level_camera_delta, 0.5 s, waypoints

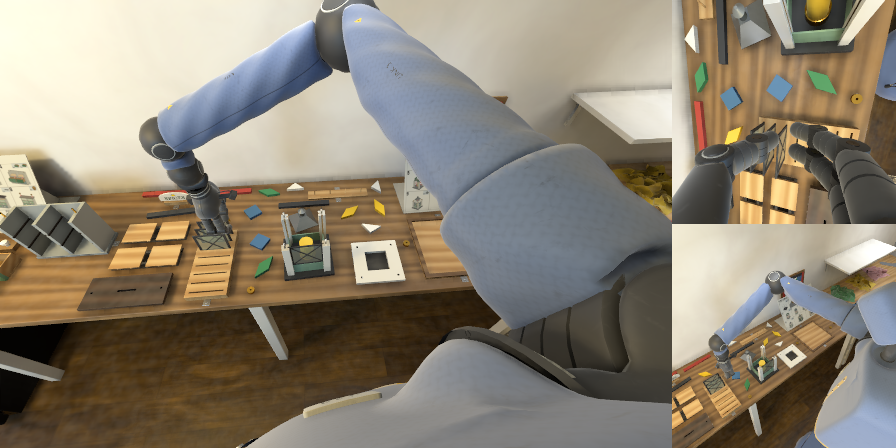R -361 694 581, -1 98 21, 9 21 -97, 13, tips 0 -18 177, 15 17 178, -15 17 178. Base. Camera 905, 0 77 64, 100 0 0

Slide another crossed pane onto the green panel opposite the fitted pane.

R417552519511501502501t500500500i500500500m500500500 B500500500
